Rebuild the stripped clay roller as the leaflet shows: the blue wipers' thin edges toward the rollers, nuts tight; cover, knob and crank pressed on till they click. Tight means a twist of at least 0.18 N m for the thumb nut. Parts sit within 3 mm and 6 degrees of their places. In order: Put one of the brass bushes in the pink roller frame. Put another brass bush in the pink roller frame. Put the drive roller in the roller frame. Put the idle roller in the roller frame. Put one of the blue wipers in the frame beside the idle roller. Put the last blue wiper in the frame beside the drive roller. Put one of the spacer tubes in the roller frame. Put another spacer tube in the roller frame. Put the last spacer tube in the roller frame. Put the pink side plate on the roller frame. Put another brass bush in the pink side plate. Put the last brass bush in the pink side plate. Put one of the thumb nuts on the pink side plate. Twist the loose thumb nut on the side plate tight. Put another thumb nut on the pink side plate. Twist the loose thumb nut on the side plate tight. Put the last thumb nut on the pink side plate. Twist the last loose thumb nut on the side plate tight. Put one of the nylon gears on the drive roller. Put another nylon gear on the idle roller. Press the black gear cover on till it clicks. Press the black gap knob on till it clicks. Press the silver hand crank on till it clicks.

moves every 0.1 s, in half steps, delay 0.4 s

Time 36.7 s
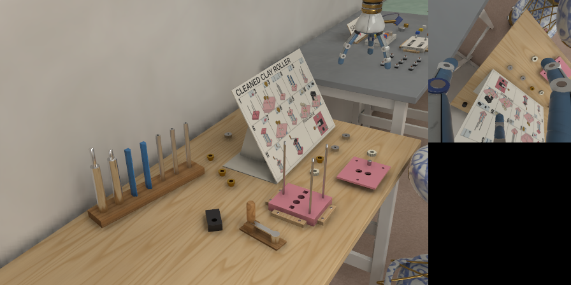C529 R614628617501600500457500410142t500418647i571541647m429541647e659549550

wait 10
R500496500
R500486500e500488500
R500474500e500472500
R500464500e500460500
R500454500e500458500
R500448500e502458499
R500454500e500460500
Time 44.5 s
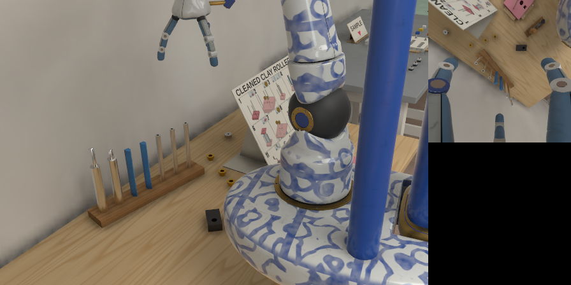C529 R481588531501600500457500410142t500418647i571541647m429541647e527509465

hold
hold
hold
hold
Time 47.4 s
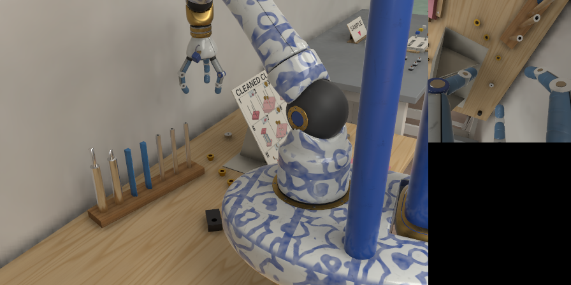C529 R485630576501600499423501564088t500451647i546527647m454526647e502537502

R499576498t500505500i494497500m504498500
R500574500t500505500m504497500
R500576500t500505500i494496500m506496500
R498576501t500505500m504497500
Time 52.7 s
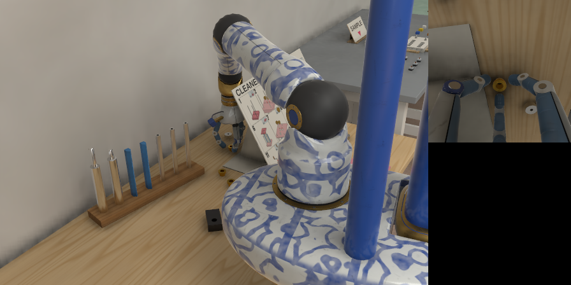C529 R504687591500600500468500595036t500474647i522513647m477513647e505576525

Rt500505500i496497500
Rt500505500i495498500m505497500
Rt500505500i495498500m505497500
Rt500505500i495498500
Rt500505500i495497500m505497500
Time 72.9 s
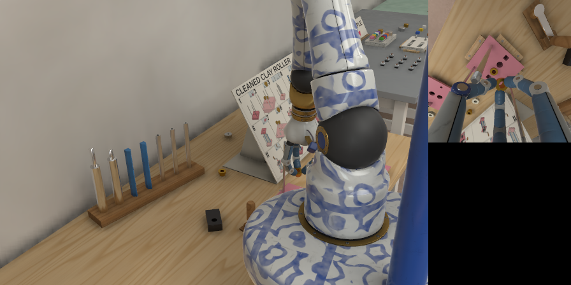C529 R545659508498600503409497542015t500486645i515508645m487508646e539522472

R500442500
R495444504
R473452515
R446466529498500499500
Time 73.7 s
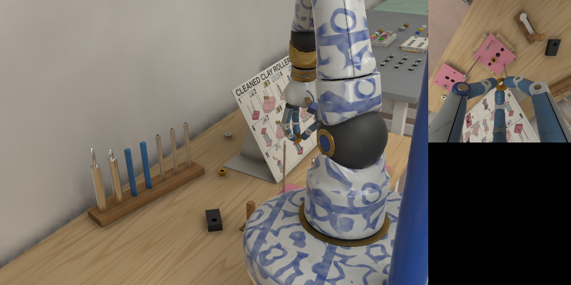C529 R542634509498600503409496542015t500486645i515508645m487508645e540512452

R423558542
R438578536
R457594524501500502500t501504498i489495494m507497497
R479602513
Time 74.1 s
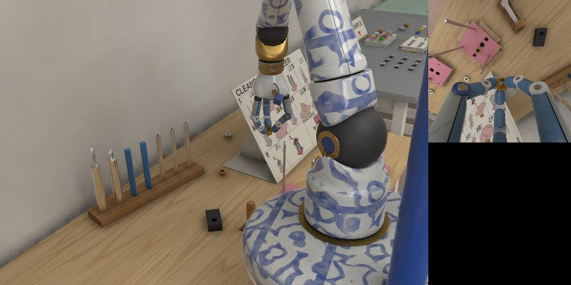C529 R524635520500600501409499542015t500486645i515508645m487508645e529517459

R492608507
R498606501
R502596499
R504580499
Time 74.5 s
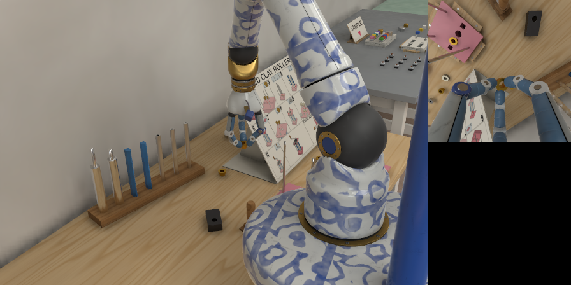C529 R510651527501600499409501542015t500486645i515508645m488508645e518529472

R502562499
R500544500
R502524499
Rt501503499i490496495m505498498
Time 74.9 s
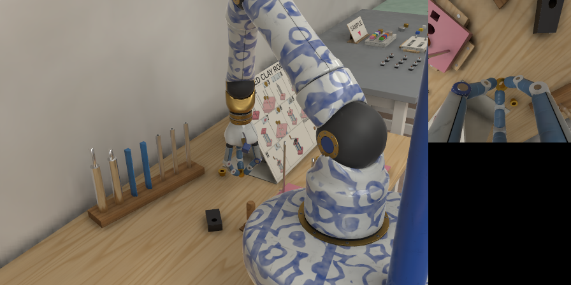C529 R509676528501600500409501542015t500486645i515509645m487508645e514545486

Rt501501500i491497496m503499499
hold
R500500500t501502499i492496496
R500504500m505499498
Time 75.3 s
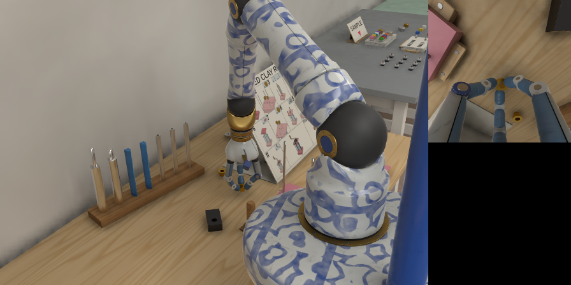C529 R509684528500600500409500542015t500486645i515509645m487508645e514550488

R500508500
R500508500
R500508500
Rm505500498
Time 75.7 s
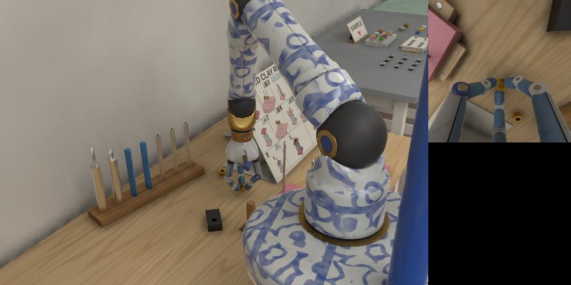C529 R510684528500600500409500542016t500485646i514509645m486507646e514550488

hold
hold
hold
R500502500i493496496
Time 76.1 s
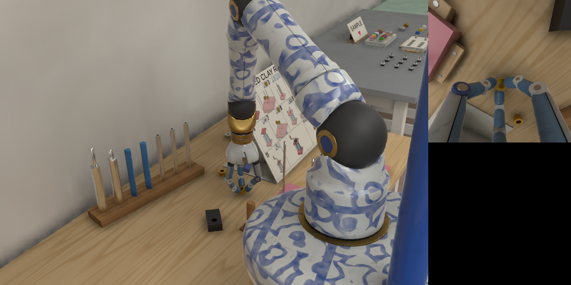C529 R510686528500600500409500542016t500485646i514509645m486507646e514551489

R500504500
R500504500
R500504500
R500500500
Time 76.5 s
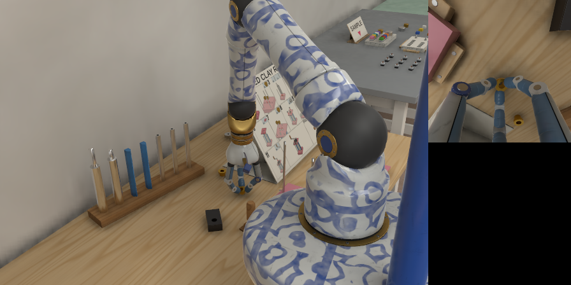C529 R510686528500600500409500542016t500486646i514509645m486508646e514551489

hold
hold
hold
hold
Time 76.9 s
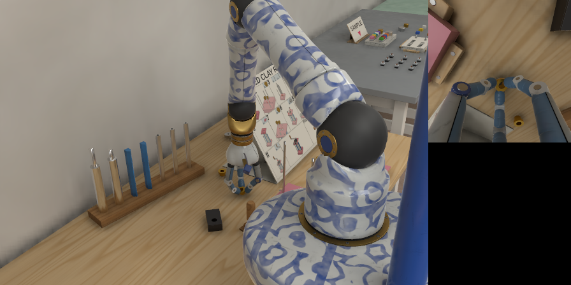C529 R510687528500600500409500542016t500486646i515508645m486508646e514552490

hold
Rt500501499i496498498m502500499
Rt500501500i500499500m501500500
Rt500499500i501501500m499500500
Rt500498500i502501500m498501500
Rt500497500i502501500
Rt500497500i503502500m497502500
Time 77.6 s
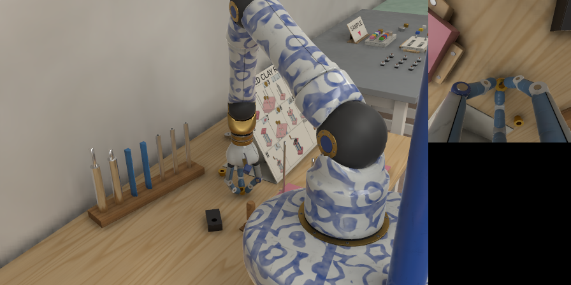C529 R510687528500600500409500542016t500485645i515509645m486508646e514552490

Rt500490501i508505501m492505501
Rt500490501i508505501
Ri506503501m494504501
Rm497502500
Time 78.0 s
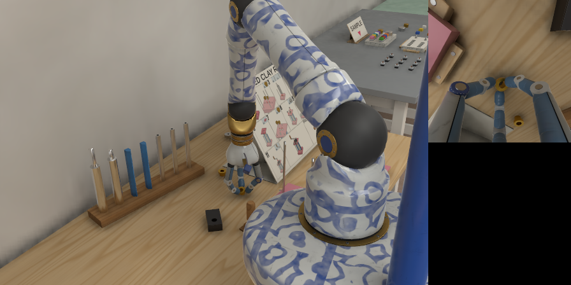C529 R510687528500600500409500542020t500483646i517509645m484509646e514552490

hold
Rt500499500
hold
hold
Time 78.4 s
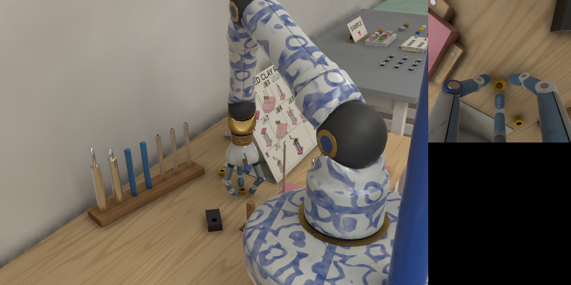C529 R510687528500600500409500542039t500473647i524514646m477514647e514552490

R500502500
R501506502
R501508502
R500508500
R500508500
R500508500
R500508500
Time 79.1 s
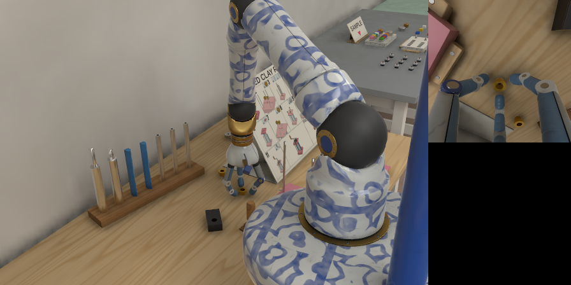C529 R510687528500600500409500542040t500472647i524514646m476514646e514552490

R500500500
hold
hold
hold
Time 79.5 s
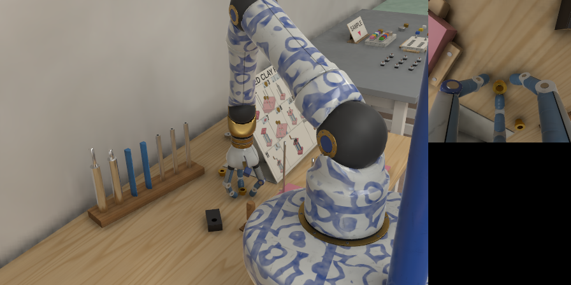C529 R510689528500600500409500542040t500472646i524514646m476514646e514554491

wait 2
R500496500
R500492500t500503500i498499500m502499500
R500492500t500505500i496498500m503498500
Rt500505500m504498500
Rt500505500i496498500m504498500
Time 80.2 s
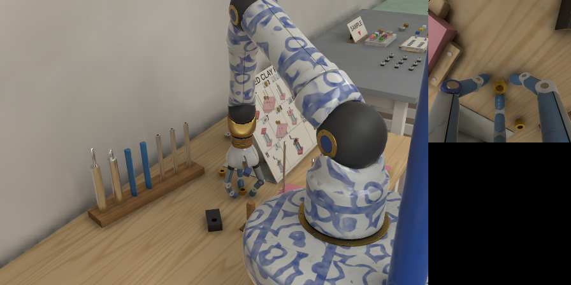C529 R510689528500600500409500542040t500472647i524514646m476514646e514553491

Rt500505500i496498500m504498500
Rt500505500i496498500m504497500
Rt500505500i496498500
Rt500505500i496498500m504497500
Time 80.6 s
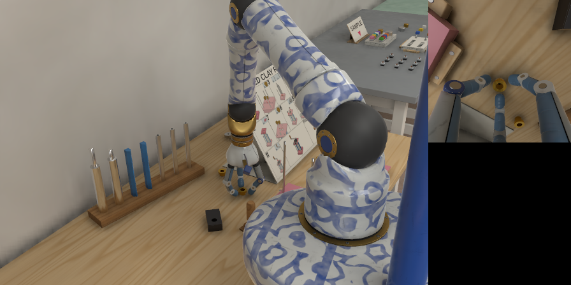C529 R510688528500600500409500542032t500477647i521512646m479512646e514552490

Rt500503500i496498500m504498500
Rt500502499i498498499m502499499
Rt500505497i494496496m506496496
Rt500508495i490494494m510494494
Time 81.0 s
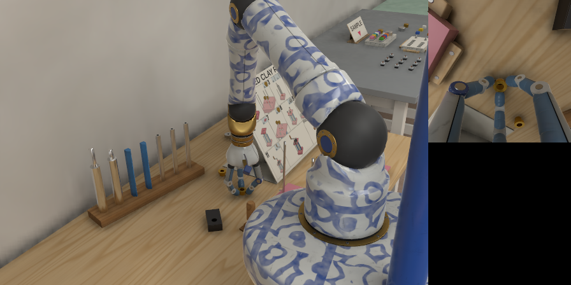C529 R510688528500600500409500542023t500482647i517510646m483510646e514552490

Rt500509496i489494495m511494495
Ri490494495m510495495
hold
Rt500507497
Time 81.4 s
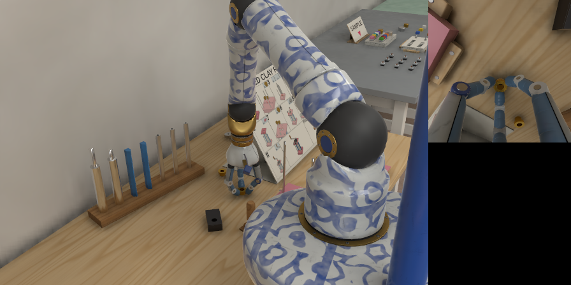C529 R510688528500600500409500542021t500483647i516510647m484509646e514552490

hold
R500496500
R501478498
R502456493
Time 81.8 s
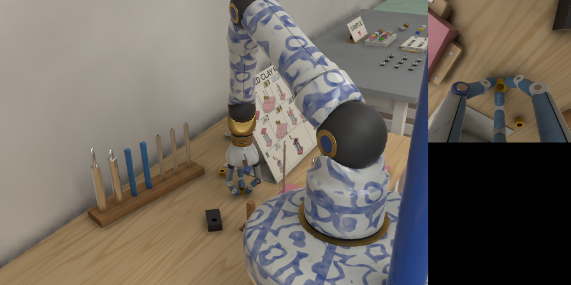C529 R510688528500600500409500542019t500484646i516509646m484509646e514552490

R511432482
R522416468
R528410456500500500500
R534412446
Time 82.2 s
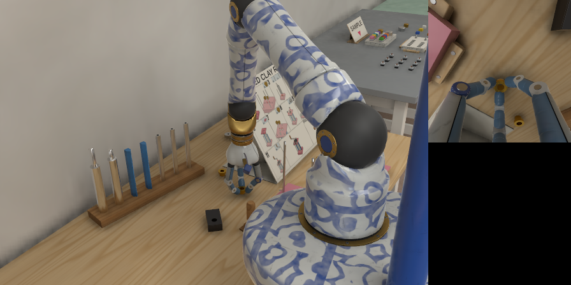C529 R510686528500600500409500542019t500484646i516509646m484509646e515551489

R537412443500500500500
R539412442
R546416444500500500500m510496496
R554420450
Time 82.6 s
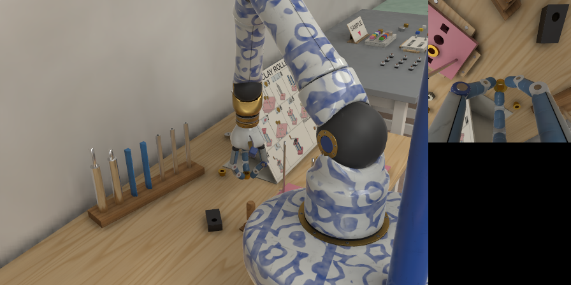C529 R514669522499600501409499542019t500484646i516509646m484509646e519535479

R572430468500500500500
R586446486500500500500
R583474506
R572502518
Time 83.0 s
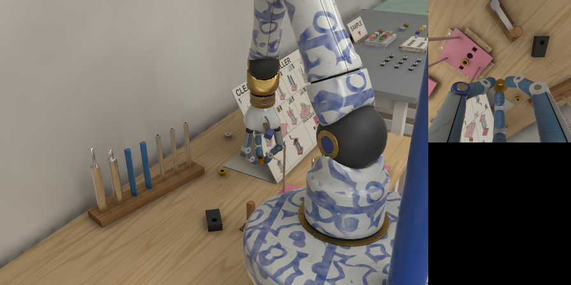C529 R522649510498600503409497542019t500484646i516509646m484509646e528519462

R545534516500500500500
R517560507
R502574501
R500578500
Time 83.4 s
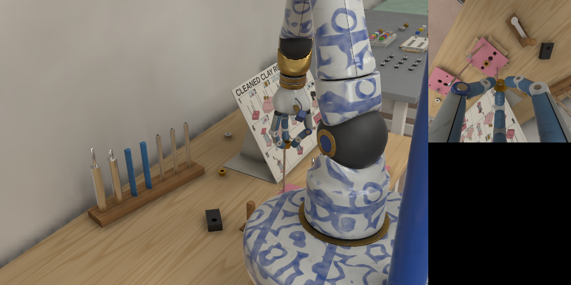C529 R539638506497600503409496542019t500484646i516509646m484509646e539512452

R500568500
R500552500
R499528498
hold
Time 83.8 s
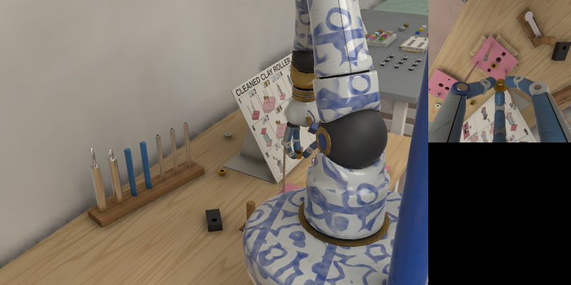C529 R544650508497600503409496542019t500484646i516509646m484509646e540517463

R500500500
hold
R500504500
R500520500
